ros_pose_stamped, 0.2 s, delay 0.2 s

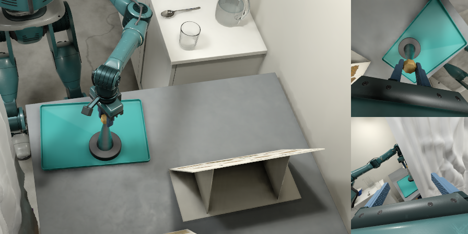R 358 -324 290, 57 82 -7, 80 -57 -17, 110. L 593 131 178, 0 0 -100, -95 -33 0, 31. Base. Camera 1453 -144 1530, -49 30 -82, 35 93 13
right_pose: {position: {x: 0.3583, y: -0.3244, z: 0.2902}, orientation: {x: -0.675, y: -0.281, z: -0.574, w: 0.368}}
right_gripper: {position: 0.1100}
left_pose: {position: {x: 0.5929, y: 0.1311, z: 0.1781}, orientation: {x: -0.814, y: 0.580, z: 0.001, w: 0.000}}
left_gripper: {position: 0.0308}
base: {forward: 0.0000, left: 0.0000, turn_left: 0.000}

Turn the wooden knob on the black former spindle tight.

left_pose: {position: {x: 0.5929, y: 0.1312, z: 0.1782}, orientation: {x: -0.503, y: 0.864, z: 0.000, w: 0.000}}
left_gripper: {position: 0.0198}
base: {forward: -0.0001, left: 0.0001, turn_left: 0.000}
